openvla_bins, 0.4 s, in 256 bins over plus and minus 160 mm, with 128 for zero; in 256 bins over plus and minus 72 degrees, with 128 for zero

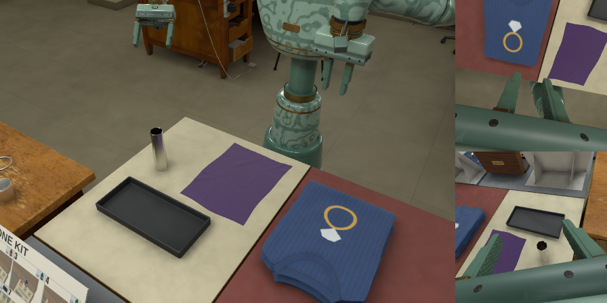R -223 -322 1132, -7 95 -30, -100 -5 7, 87. L 237 -145 848, 0 77 64, -83 -36 43, 30. Base. Camera 898, 0 -77 -64

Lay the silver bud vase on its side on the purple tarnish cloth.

128 149 146 128 128 128 202 128 150 146 128 128 128 70 128 128 128
